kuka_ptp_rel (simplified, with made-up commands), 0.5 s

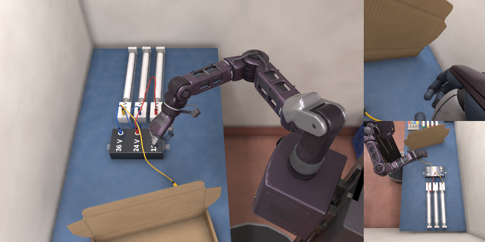R joints 80 43 -82 104 97 -56 -16, 471 -35 180, -6 6 -100, 29 96 4, 11, tips 14 23 90, 14 56 91, 5 36 62, -8 34 55, -18 33 50. Torso joints 653. Base. Camera 74 487 1211, 31 -50 -81, -86 -51 -1

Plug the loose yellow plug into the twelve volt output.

PTP_REL {A1 -14.93, A2 -13.73, A3 -1.19, A4 -27.52, A5 16.09, A6 -7.38, A7 -19.51}
SET_torso({t1 1.4})
